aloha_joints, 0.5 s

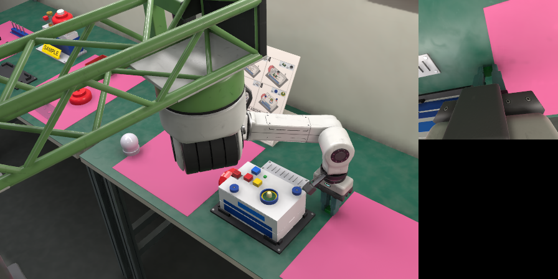R joints -63 56 103 90 -55 -79 -43, 745 42 14, 0 0 -100, 13 -99 0, 19. Torso joints 535. Base. Camera -32 -544 1068, 43 64 -64, 78 -61 -8
[-1.093, 0.978, 1.797, 1.574, -0.965, -1.383, -0.743, 0.20, 0.535, 0.000, 0.000, 0.000]

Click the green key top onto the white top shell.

[-1.103, 1.075, 1.728, 1.723, -1.055, -1.504, -0.811, 0.09, 0.535, 0.000, 0.000, 0.000]
